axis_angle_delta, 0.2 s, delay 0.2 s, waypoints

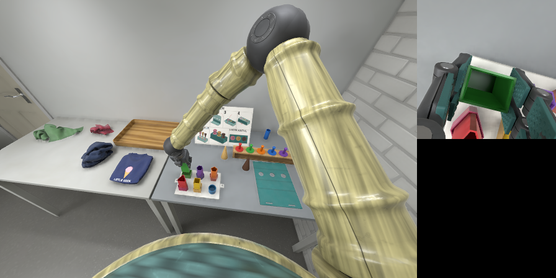R 623 216 934, 37 -1 -93, 0 -100 1, 46. Base. Camera 134 12 1568, 74 10 -66, 13 -99 0

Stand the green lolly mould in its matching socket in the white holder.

position: -0.1 -0.1 -0.7; rotation: 0.89 0.10 0.44 0.6; gripper: 3.8
base: 0.1 0.0 -0.1
